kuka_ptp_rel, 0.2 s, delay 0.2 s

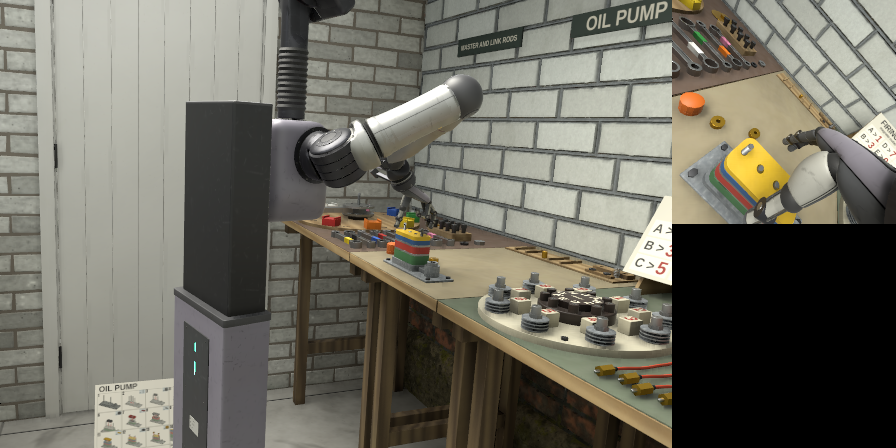R joints 126 30 54 130 -114 -68 120, 434 -23 970, 2 9 -100, 97 -25 0, 81, tips 13 -10 103, 20 88 104, 5 89 106, -8 34 55. Torso joints 776. Base. Camera -648 -1105 1203, 60 79 -16, 80 -60 6

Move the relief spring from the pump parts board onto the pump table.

PTP_REL {A1 1.74, A2 5.03, A3 -2.04, A4 0.36, A5 0.98, A6 -2.87, A7 -0.66}
GRIP(42.9)
SET_thumb({thumb_x 0.1, thumb_y 8.8, thumb_z 0.0})
SET_index({index_x 0.0, index_y -8.0, index_z -0.1})
SET_middle({middle_x 0.0, middle_y -7.9, middle_z 0.0})
